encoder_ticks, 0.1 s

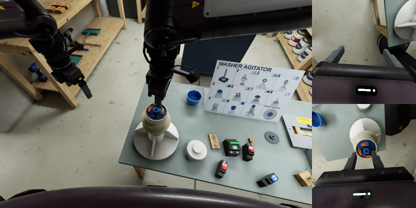R joints 121 11 -110 101 -71 27 -75, 435 5 1062, 0 0 -100, -96 28 0, 42. L joints 129 50 -138 96 -71 22 100, 501 340 1022, 0 0 -100, -50 -87 0, 110. Torso joints 762. Base. Camera 128 7 1463, 58 3 -81, 5 -100 0
3426,2178,798,3194,1240,2355,1195,42,3521,2618,473,3144,1242,2297,3182,110,762,0,0,2048

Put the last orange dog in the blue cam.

3394,2277,784,3261,1230,2296,1334,42,3521,2618,473,3144,1242,2297,3181,110,762,0,0,2048
